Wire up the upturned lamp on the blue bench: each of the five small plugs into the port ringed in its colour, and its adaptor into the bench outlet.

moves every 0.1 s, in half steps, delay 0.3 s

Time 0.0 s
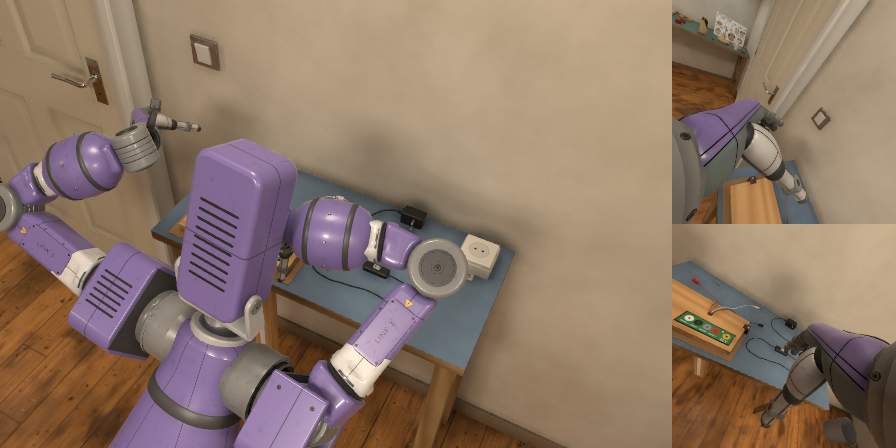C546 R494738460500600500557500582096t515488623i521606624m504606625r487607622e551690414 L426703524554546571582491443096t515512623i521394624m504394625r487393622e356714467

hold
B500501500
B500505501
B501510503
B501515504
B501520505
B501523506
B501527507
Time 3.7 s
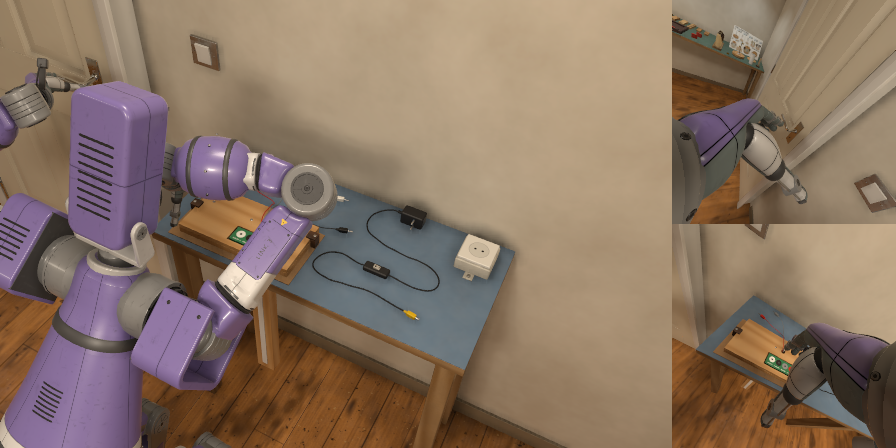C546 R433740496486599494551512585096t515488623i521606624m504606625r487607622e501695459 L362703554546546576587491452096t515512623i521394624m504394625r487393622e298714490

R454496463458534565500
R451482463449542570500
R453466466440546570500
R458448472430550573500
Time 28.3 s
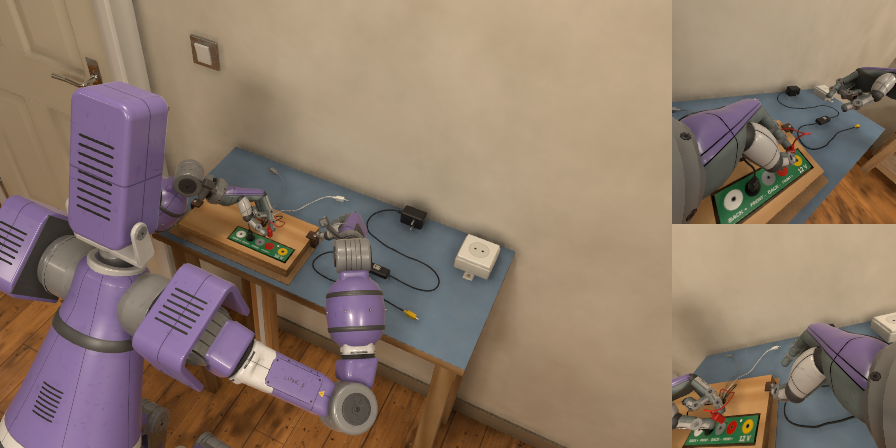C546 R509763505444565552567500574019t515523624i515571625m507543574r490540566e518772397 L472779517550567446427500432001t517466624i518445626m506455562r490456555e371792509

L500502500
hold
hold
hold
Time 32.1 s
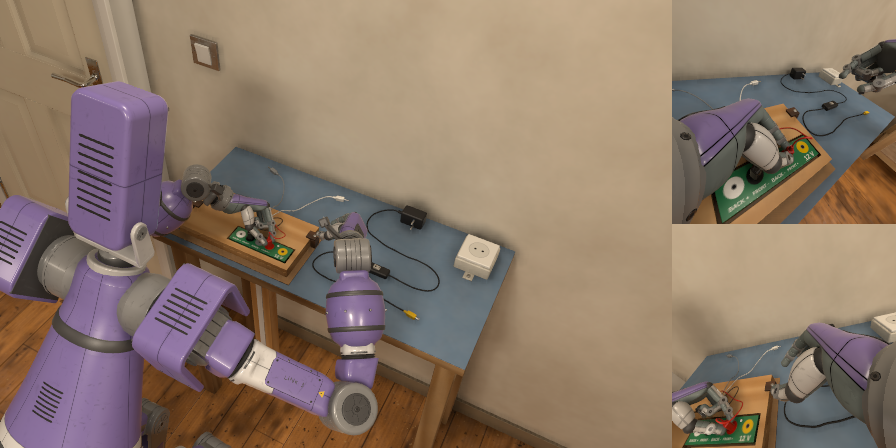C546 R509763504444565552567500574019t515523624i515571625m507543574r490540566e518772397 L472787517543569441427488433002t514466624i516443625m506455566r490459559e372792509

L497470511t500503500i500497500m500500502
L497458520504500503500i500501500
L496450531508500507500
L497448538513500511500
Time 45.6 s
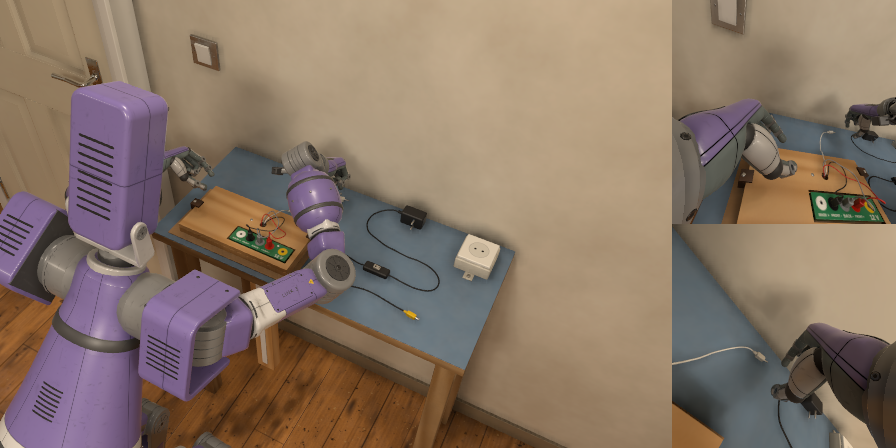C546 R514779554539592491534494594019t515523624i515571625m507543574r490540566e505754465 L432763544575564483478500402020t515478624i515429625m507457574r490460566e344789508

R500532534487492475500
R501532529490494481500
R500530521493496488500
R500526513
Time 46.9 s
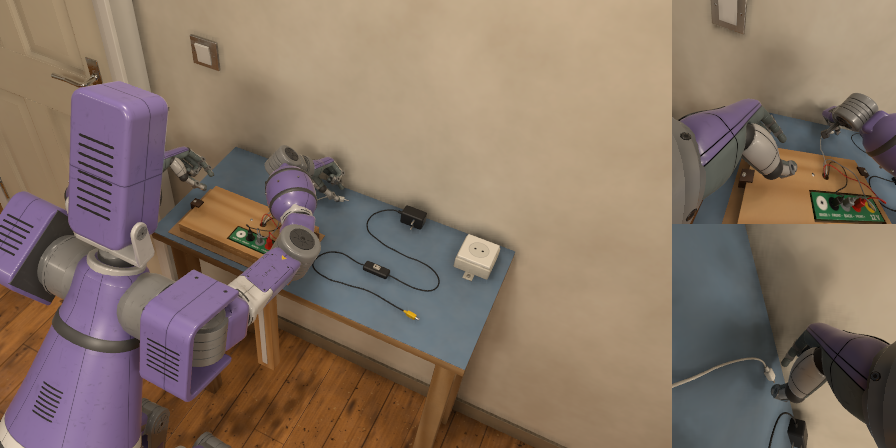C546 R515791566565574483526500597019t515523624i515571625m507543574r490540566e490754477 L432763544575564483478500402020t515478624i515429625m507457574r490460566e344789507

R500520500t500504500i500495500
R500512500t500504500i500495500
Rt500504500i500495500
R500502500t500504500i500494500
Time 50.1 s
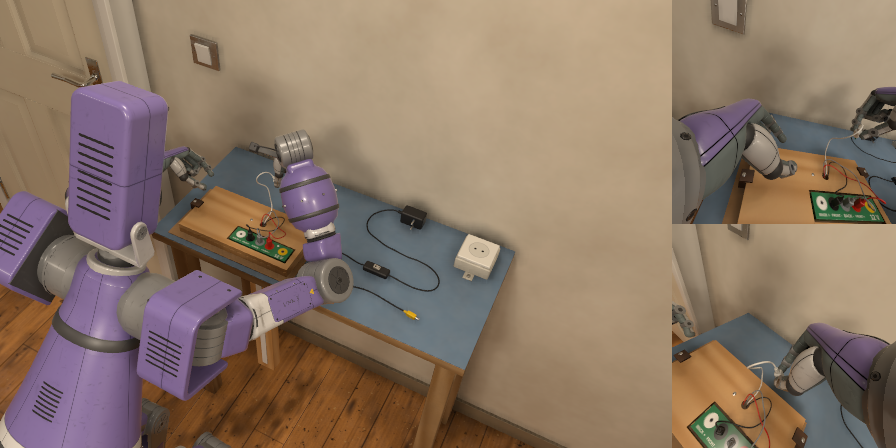C546 R475757537468595503517502598000t515536624i517557626m507545563r490543556e507761460 L432763544575564483478500402020t515478624i515429625m507457574r490460566e345789507

R462522470506498537500t503515495i501485494
R465528473508498537500t502510497i500490497
R469538476506498533500t502508498i500492498
R472546476505496527500i501492498m500500501r500500501
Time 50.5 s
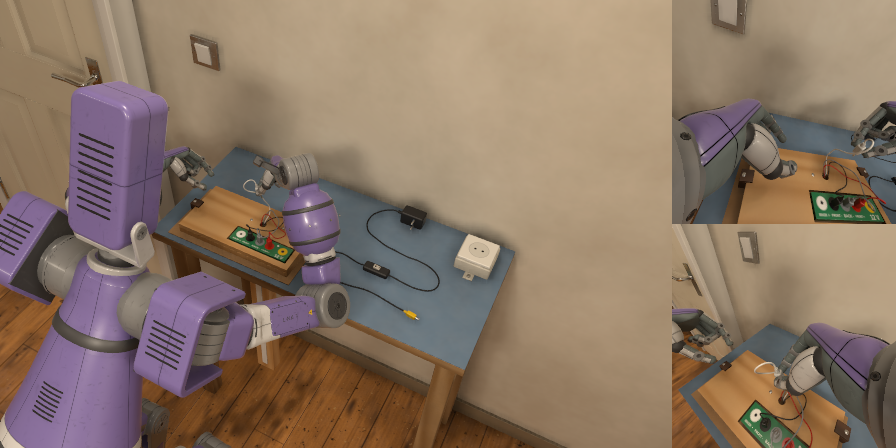C546 R465759531443582507515501599000t515536624i516557626m507545563r490543556e505774452 L432763544575564483478500402020t515478624i515429625m507457574r490460566e345789507

R476552481503498519500
R481554485501498511500
R486550491
R491540496
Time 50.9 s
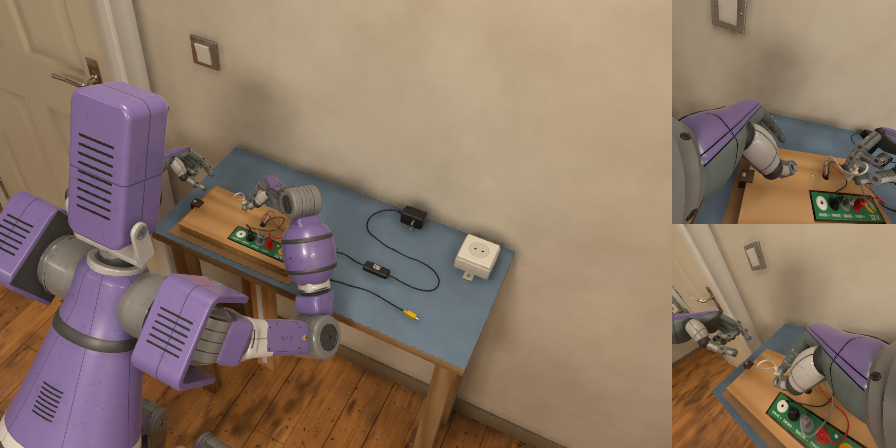C546 R459768526427568510513500599001t516535624i516558626m507545563r490543556e500787442 L432763544575564483478500402020t515478624i515429625m507457574r490460566e345789507

R496532497
R499524498
R500518500
R500512500
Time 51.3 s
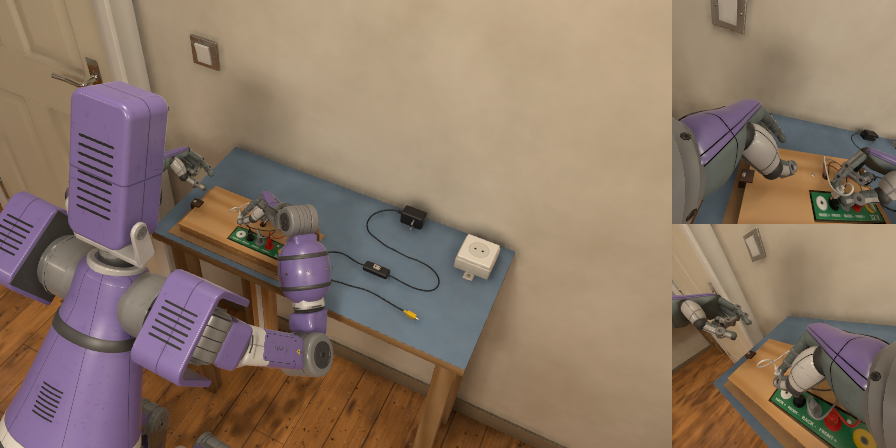C546 R456778524426566509512500599001t516535624i516558626m507545564r490543557e497792437 L432763544575564483478500402020t515478624i515429625m507457574r490460566e345789507

hold
hold
hold
R498506501508502498500
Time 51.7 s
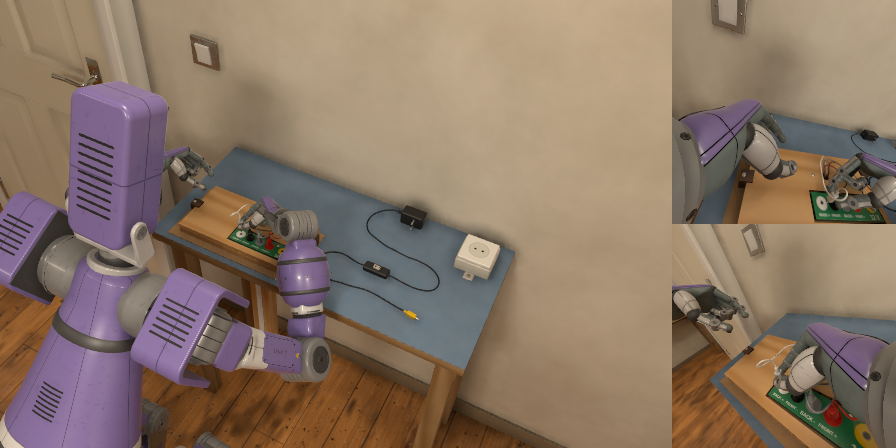C546 R456780524426567509512500599001t516535624i516558626m507545564r490543557e496793435 L432763544575564483478500402020t515478624i515429625m507457574r490460566e345789507

R496512502512502498500
R496514500508500498500
R498514501
R500512500
R500510500t500508498i502489497m500500501
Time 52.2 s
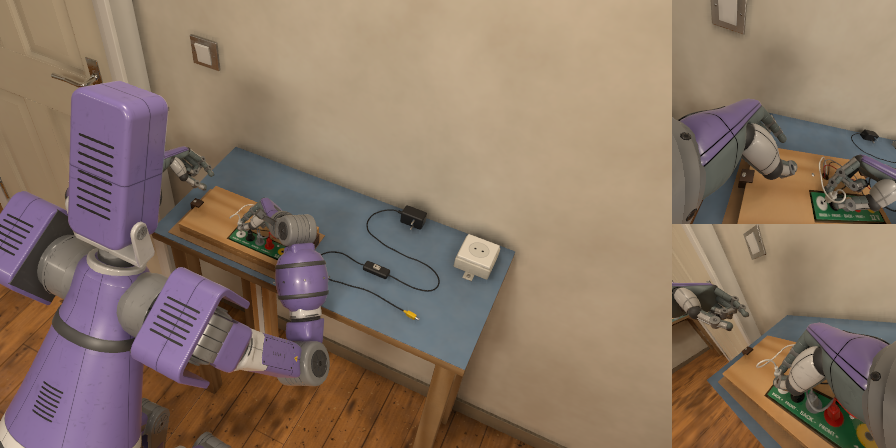C546 R456782524427567513513495599001t516535624i516558626m507545564r490543557e495795433 L432763544575564483478500402020t515478624i515429625m507457574r490460566e345789507

R500510500
R500512500t500509497i502488496
R500510500500500500500t500512497i502487496m500500499
Rt500513496i502486495
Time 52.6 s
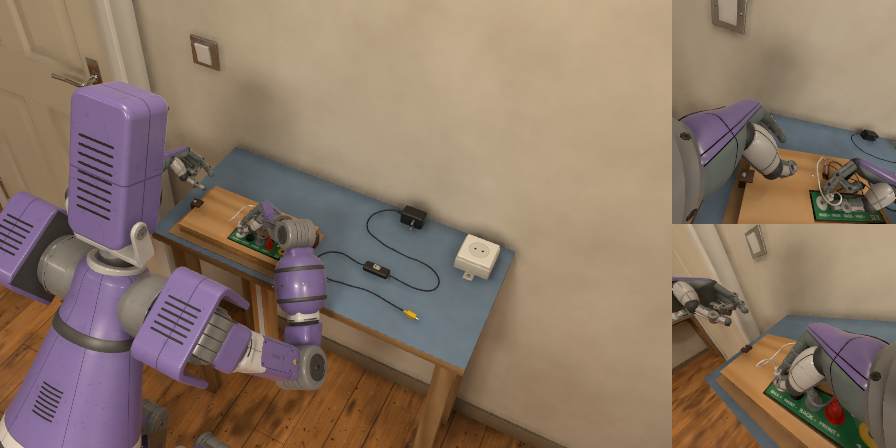C546 R456784525427567514513494599001t516535625i516557627m507545564r490543557e495796432 L432763544575564483478500402020t515478624i515429625m507457574r490460566e345789507

Rt500515495i502484494
Rt500517494i503483493r500500499
R498508501t501522492i504478491
R499512498t502532485i506468483r500500501
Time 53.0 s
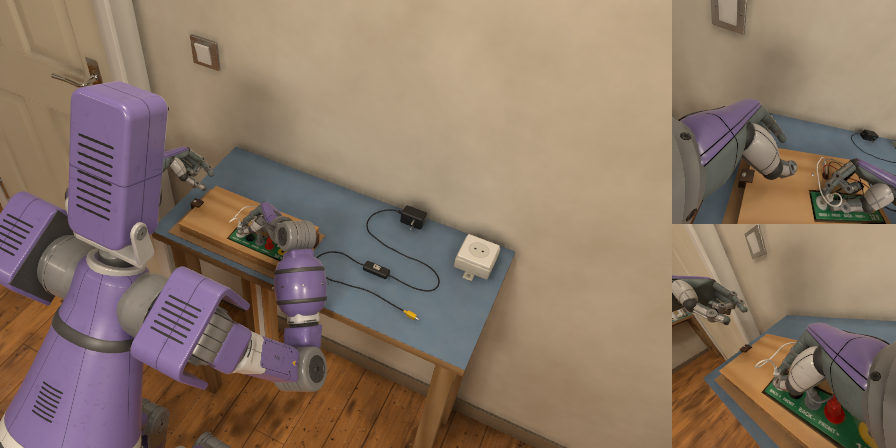C546 R456784525427567514513493599001t516535625i516556626m507545564r490543557e494796431 L432763544575564483478500402020t515478624i515429625m507457574r490460566e345789507

R499516498t503537482i506463479r500500501
R499522498i507463478
R498524496r500500499
R497528495t503536481
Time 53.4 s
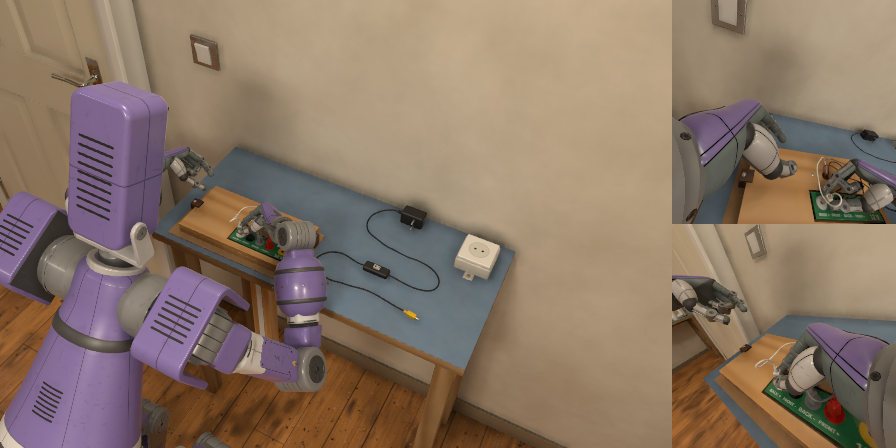C546 R456785524427567514513493599000t516536624i517556626m507545563r490543557e494796430 L432763544575564483478500402020t515478624i515429625m507457574r490460566e344789507

R497532495
R497534495
R495534496
hold
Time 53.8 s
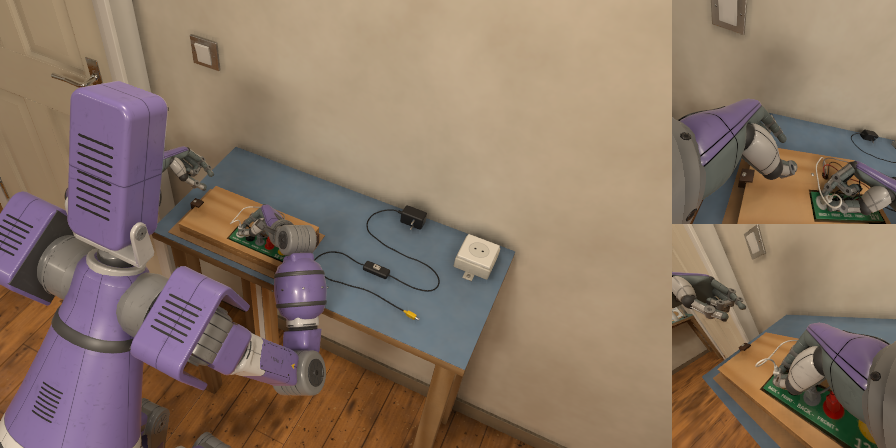C546 R456787524427566516514492599000t519538624i516557626m507545563r490543556e494797429 L432763544575564483478500402020t515478624i515429625m507457574r490460566e344789507

hold
R496516500
R496504505
R496502505
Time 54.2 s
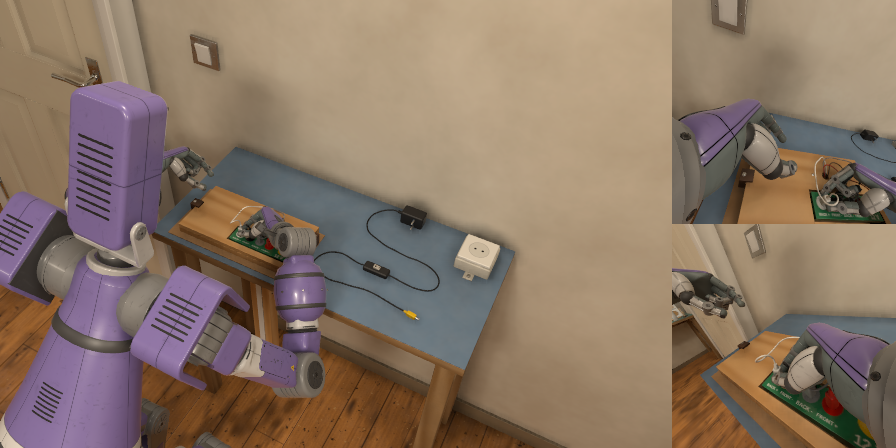C546 R456788524427567515513492599000t521538624i516558627m507545563r490544555e494797428 L432763544575564483478500402020t515478624i515429625m507457574r490460566e344789507

hold
hold
R498502501t500531485i507465481r500500501
R499500503t498514494i503483492m500500503r500499502
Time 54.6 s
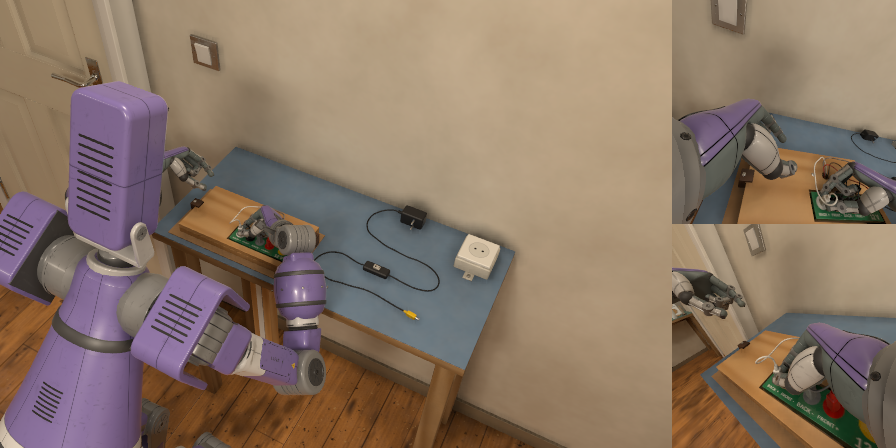C546 R456787524427567514513493599000t519538624i516557626m507545563r490543556e494797430 L432763544575564483478500402020t515478624i515429625m507457574r490460566e345789507

R499500503t497493500i500505498m500497506r500498505
R498498501t496486500i499514499m499499506r500496508
R502494499t496485500i499516499
R505486497i499511500m500500502r500499508
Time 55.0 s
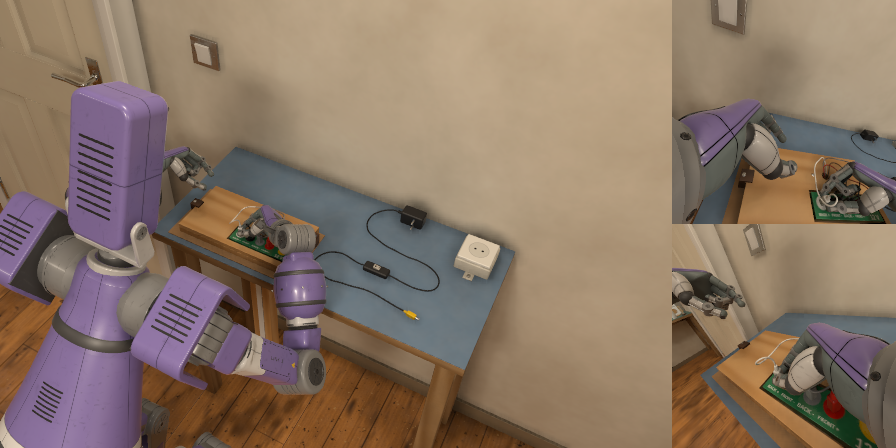C546 R456787525427567514513494599002t518534624i516559625m507543568r490542559e494797430 L432763544575564483478500402020t515478624i515429625m507457574r490460566e345789507

R512472493t500497500i500503500m500500502r500501506
R523458488499500498500i500499501m500500502r500501503
R538452482496502493500m500501504r500501499
R549452477494504485500m500500502
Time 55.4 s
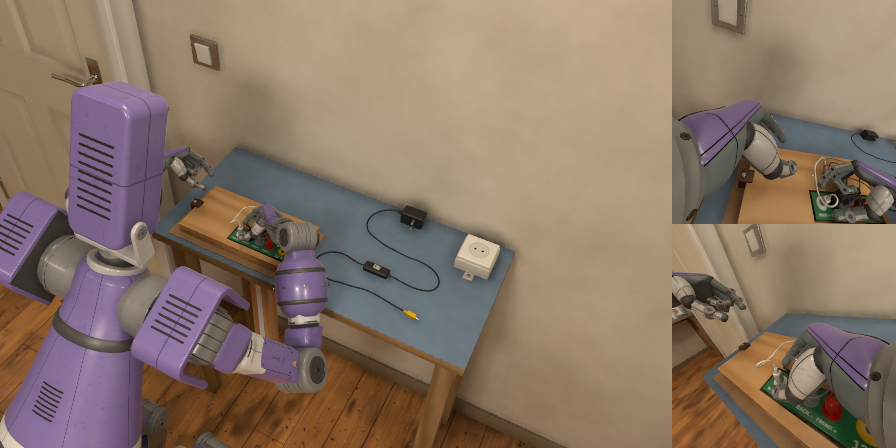C546 R458782524427567514513494599021t515521624i515572625m506543571r490540568e495795431 L432763544575564483478500402020t515478624i515429625m507457574r490460566e345789507

R555458471491506478500m500500502
R557464468488508473500m500500501
R563472465486510469500
R567480465485510467500
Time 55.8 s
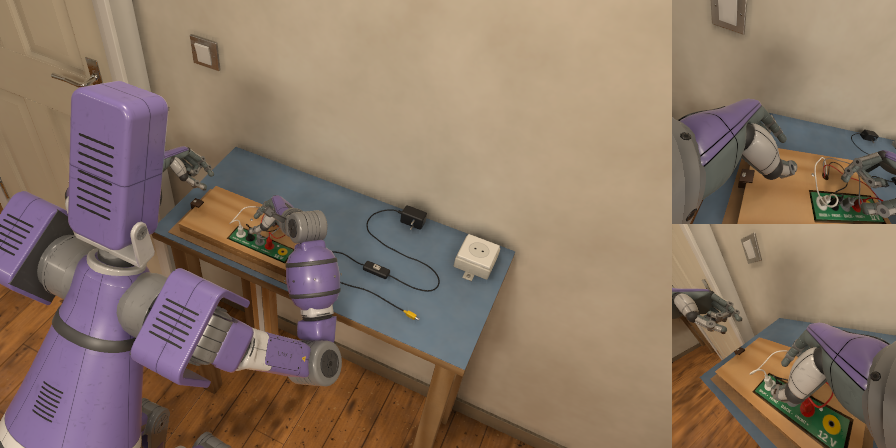C546 R468774519435575513515497599020t515522624i515571626m506543574r490541566e504788432 L432763544575564483478500402020t515478624i515429625m507457574r490460566e345789507

R570486461484510465500
R575490458484510465500
R577496457484510465500
R580500455486510465500
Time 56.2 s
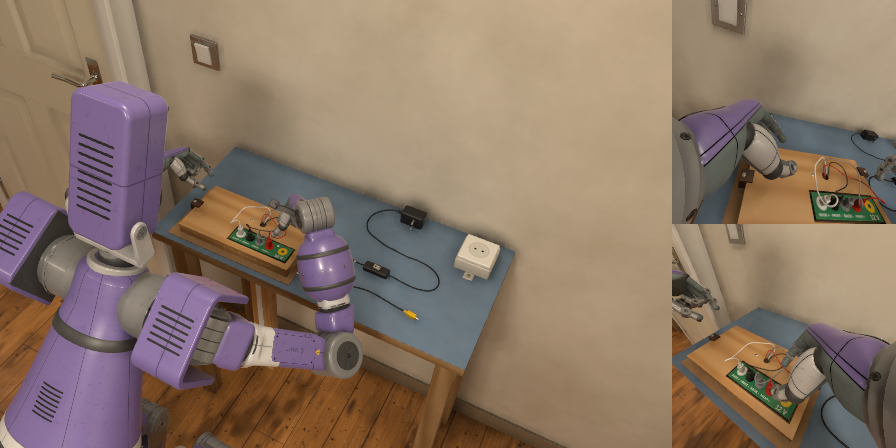C546 R483769510456590508523503597020t515522624i515571626m506543574r490541566e514777429 L432763544575564483478500402020t515478624i515429625m507457574r490460566e344789507

R580504455486510465500
R580506455484510465500e532450449
R580510454485510467500e528448442
R580514454485510467500
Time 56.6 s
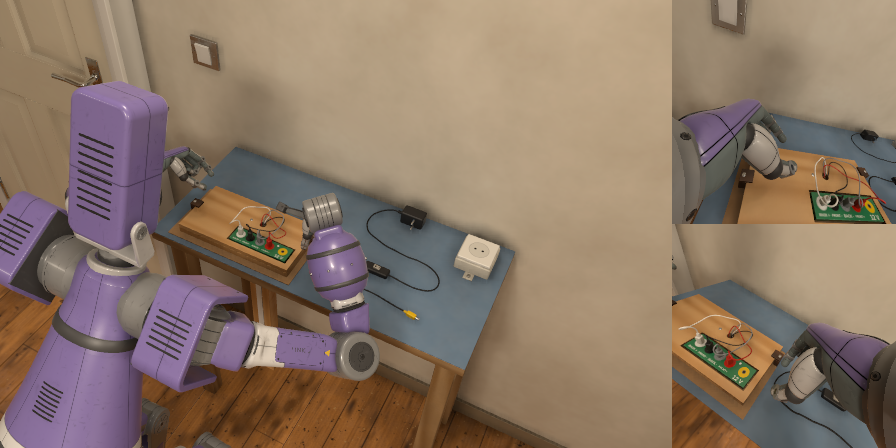C546 R504770499485599499533506594020t515522624i515571626m506543574r490541566e521768421 L432763544575564483478500402020t515478624i515429625m507457574r490460566e344789507

R579518456484510465500
R577522457484510465500
R575524458485510467500
R573524459486510465500
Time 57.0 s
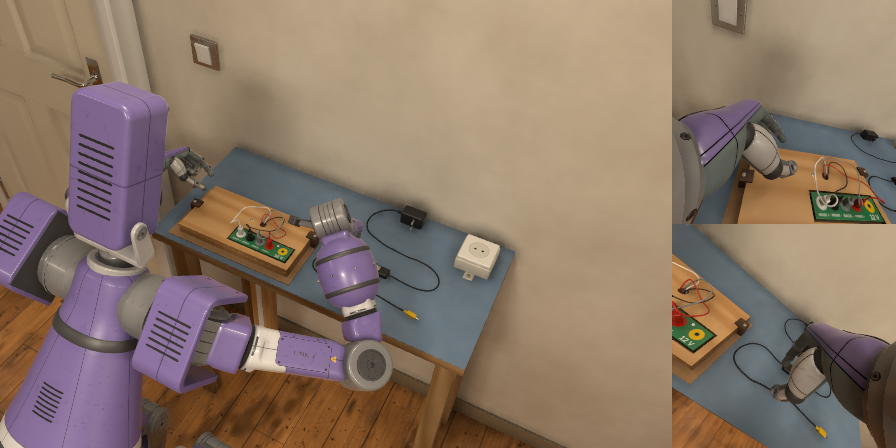C546 R520773490507599489541507591020t515522624i515571626m506543574r490541566e526759410 L432763544575564483478500402020t515478624i515429625m507457574r490460566e345789507

R568526462486510465500
R563528465484510465500
R556530468485510467500
R550532471486510469500
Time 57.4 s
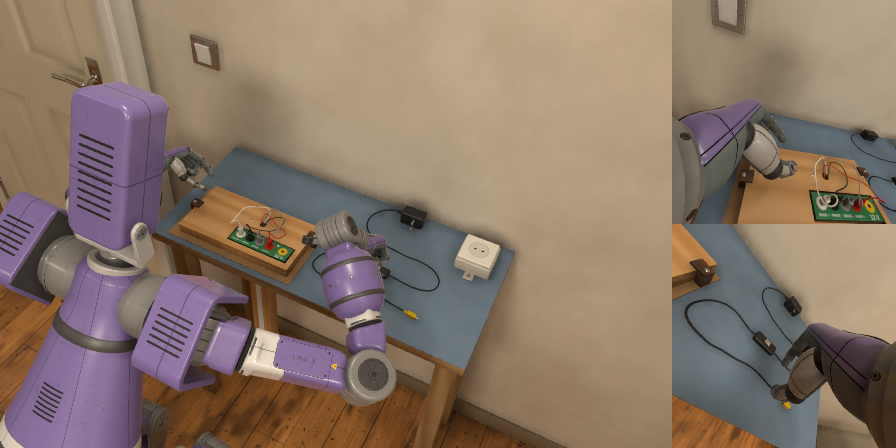C546 R539778479533591475551505586020t515522624i515571626m506543574r490541566e526755401 L432763544575564483478500402020t515478624i515429625m507457574r490460566e345789507

R545532474488508473500
R539530480490506476500
R532530483493504483500
R523528488497502490500
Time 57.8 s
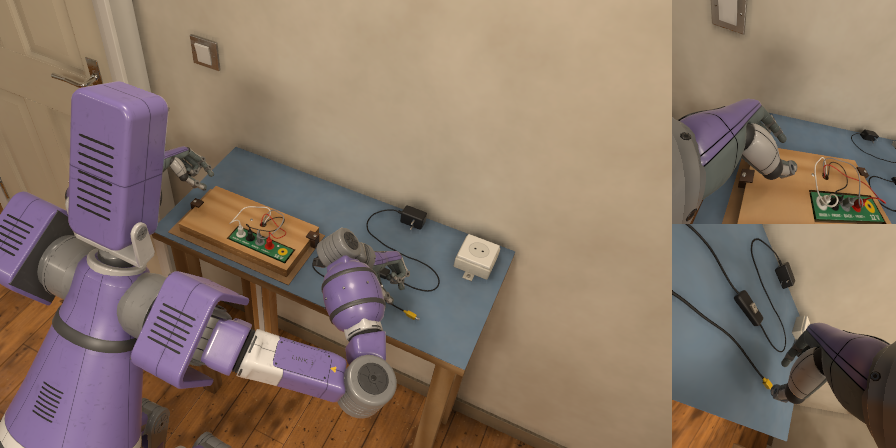C546 R551785473550578463558502582020t515522624i515571626m506543574r490541566e526755397 L432763544575564483478500402020t515478624i515429625m507457574r490460566e345789507

R513524491
R508518494
R505510497
hold
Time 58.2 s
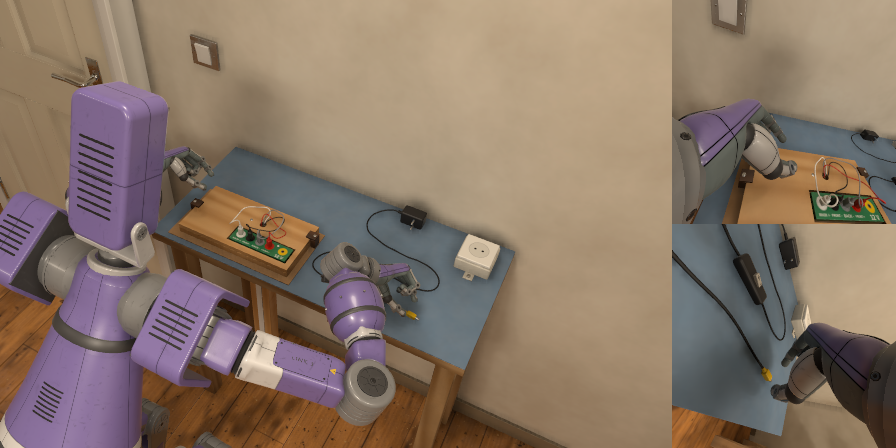C546 R556790470554574461559500581020t515522624i515571626m506543574r490541566e525756395 L432763544575564483478500402020t515478624i515429625m507457574r490460566e345789507

hold
hold
R499510503t500504501i500494500
R500518504
R502522504t500504500i500494500
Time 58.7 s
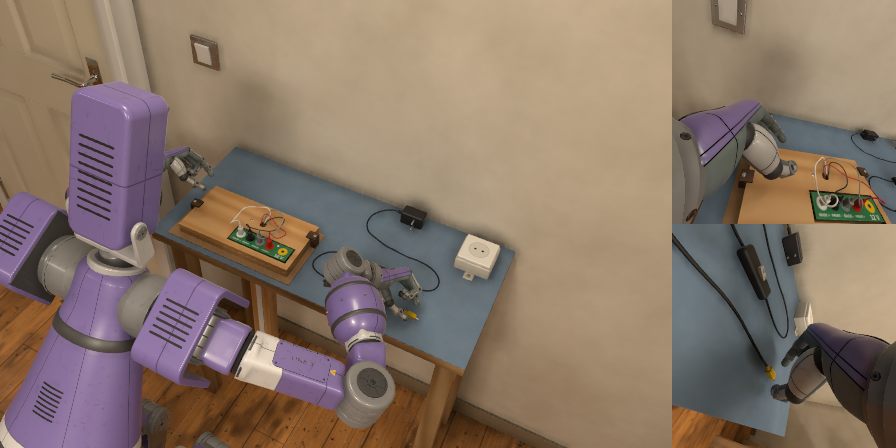C546 R556791470554574461559500581020t515522624i515571626m506543574r490541566e525755394 L432763544575564483478500402020t515478624i515429625m507457574r490460566e345789507

R503518501500502500500t500506500i500494500
R500510500t500506500i501494500
Rt500505500i501493500
Rt500505500i501494500
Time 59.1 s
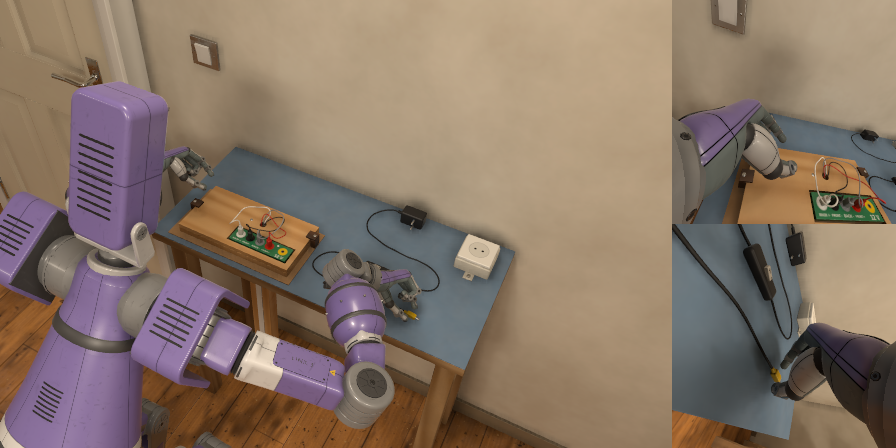C546 R556795470554574461559500581013t515526625i515565626m506543574r490541566e524757395 L432763544575564483478500402020t515478624i515429625m507457574r490460566e345789507

R500500500t500506500i501494500
Ri501493500
R500502500t500504498i500494498
Rt501510496i502489495m500500497r500500497
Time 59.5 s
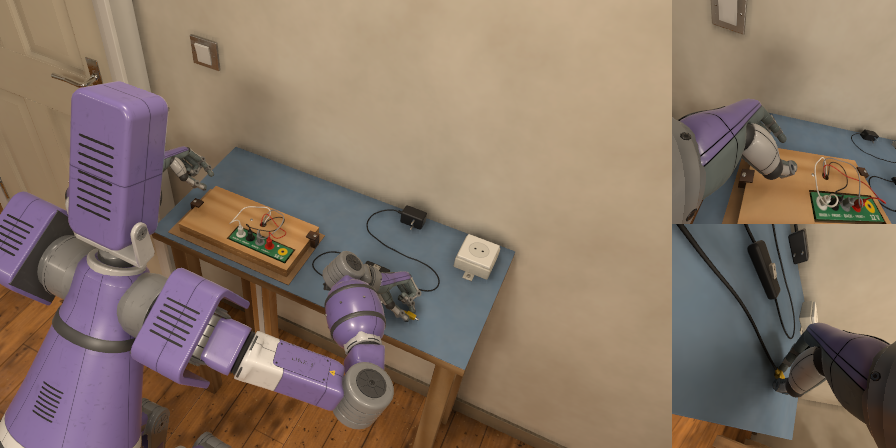C546 R556796470554574460559500580002t515533625i516558626m506543574r490541566e524758395 L432763544575564483478500402020t515478624i515429625m507457574r490460566e345789507

Rt501512496i502488495
Rt501508498i501493498m500500497r500500497
Rt501509498i501491497m500500497r500500497
R498498501t501511497i502489496m500500497
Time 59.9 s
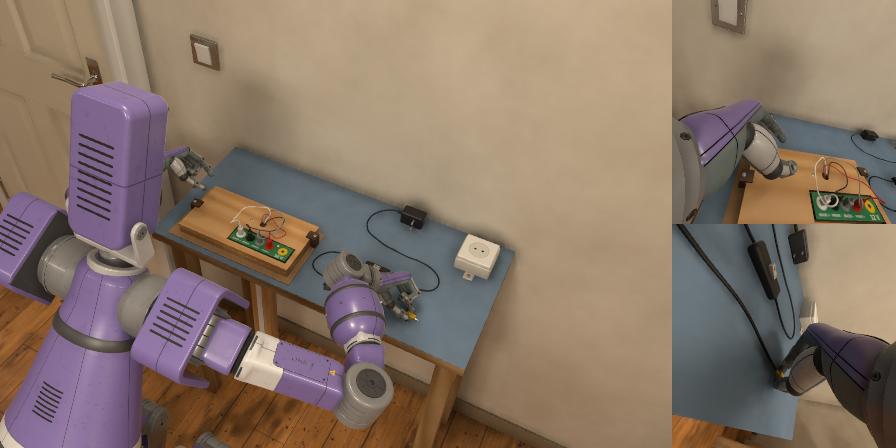C546 R556796470554574460559500580001t515534624i516556626m506543573r490541565e524758395 L432763544575564483478500402020t515478624i515429625m507457574r490460566e345789507

R496490505t501507498i501492497m500500497r500500497
R487480509501500502500m500500497r500501497
R477470517503500505500i501493498m500500497
R471460522507500510500m500500497r500501498
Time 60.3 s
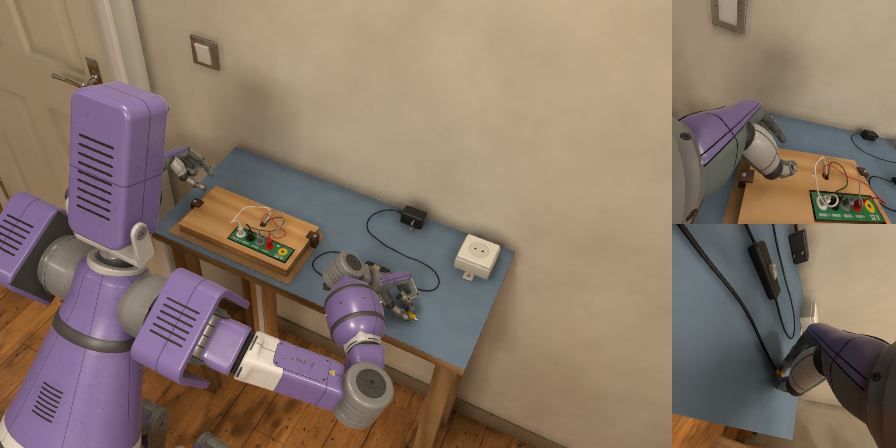C546 R556795471554574460559500580001t515534625i516556626m506543569r490541561e524758396 L432763544575564483478500402020t515478624i515429625m507457574r490460566e345789507

R464456526512500514500e505494522
R459458526516500521500
R459460529518500526500
R455464530522502529500
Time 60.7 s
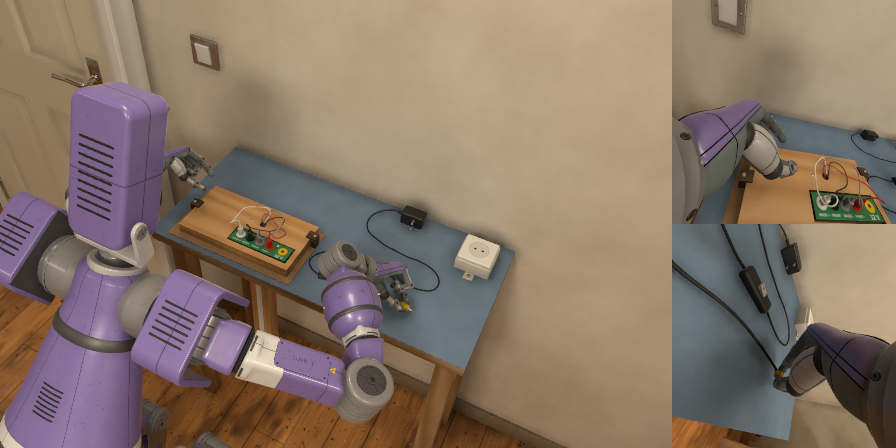C546 R549787476548580465559500580001t515534624i516556626m507544565r490542558e525758400 L432763544575564483478500402020t515478624i515429625m507457574r490460566e345789507

R451468532523502531500
R450470533523500531500
R448474534523500531500
R447478532522500529500
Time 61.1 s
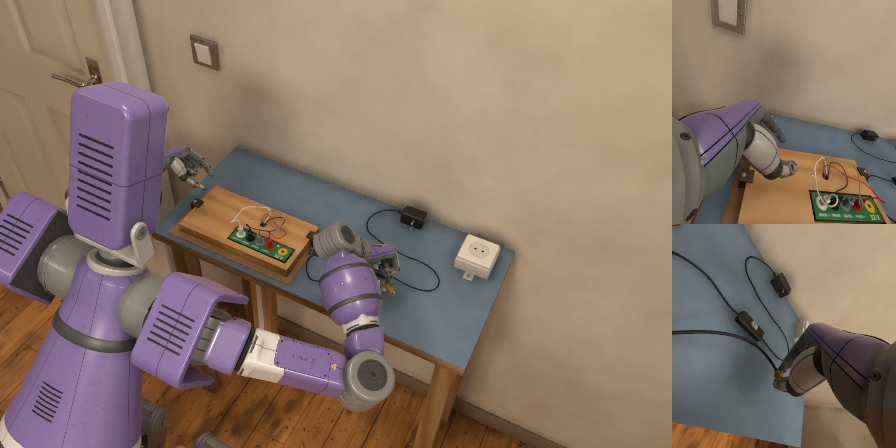C546 R540780482533592476560499580001t515534624i516556626m507544565r490542558e525759404 L432763544575564483478500402020t515478624i515429625m507457574r490460566e345789507

R445478533522500529500
R446482535523500531500
R446486535523502531500
R445490533523502531500
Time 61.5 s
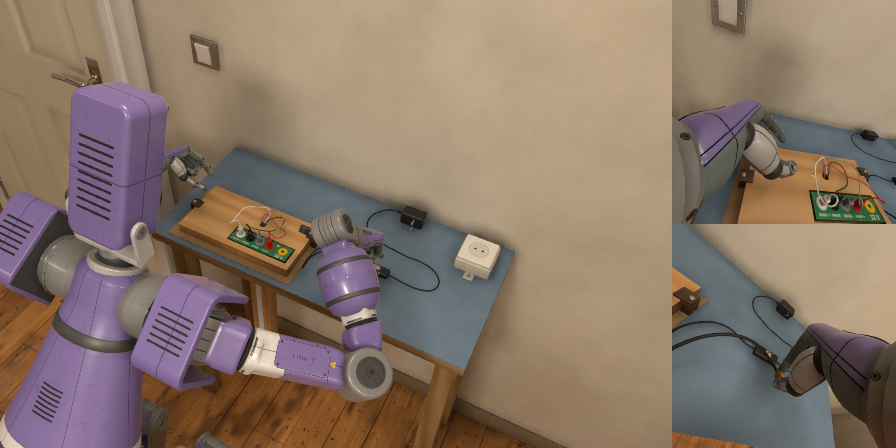C546 R527775490510599493560499580001t515534624i516556626m507544565r490542558e524762409 L432763544575564483478500402020t515478624i515429625m507457574r490460566e345789507

R444492532522500529500
R444496532522500529500
R448498530522500529500
R449502527523500531500
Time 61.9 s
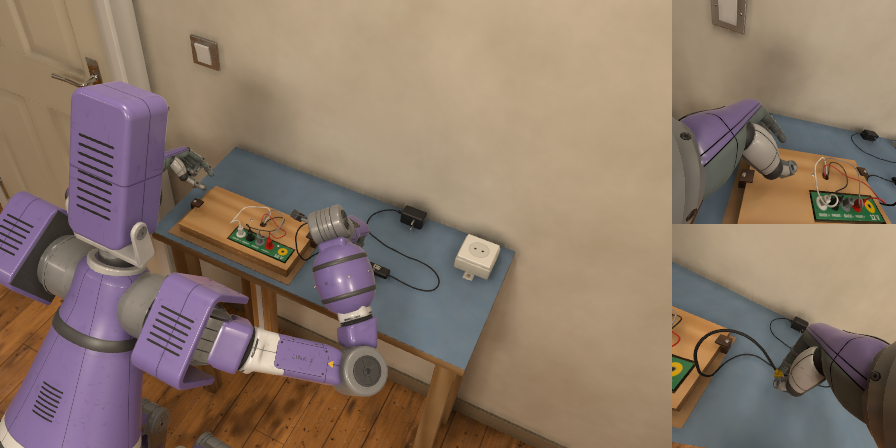C546 R512772499484598512561500580001t515534624i516556626m507544565r490542558e522768414 L432763544575564483478500402020t515478624i515429625m507457574r490460566e345789507

R451504523523500531500
R453508522522500529500
R456512519522502529500
R457516518522502529500
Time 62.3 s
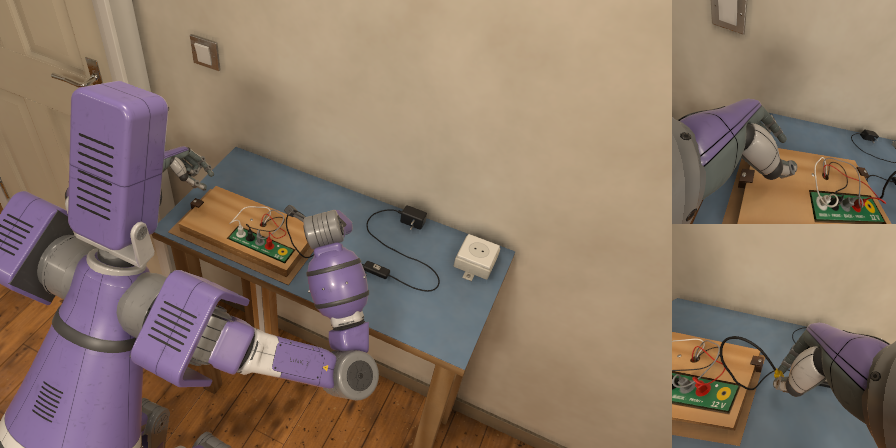C546 R502771505466590527561500579001t515534624i516556626m507544565r490542558e517776414 L432763544575564483478500402020t515478624i515429625m507457574r490460566e345789507

R460518514520500526500
R463522508515500519500
R466526504510500515500
R474526502506500508500
